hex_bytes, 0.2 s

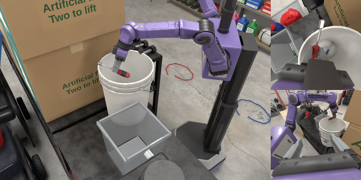R 151 586 1411, -3 41 -91, -100 -8 0, 94. L -98 754 957, -35 92 -16, 2 17 98, 25. Camera 2045, 0 69 73, 100 0 0

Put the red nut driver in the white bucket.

8008008008008008000006B59439807EF70889EFFE
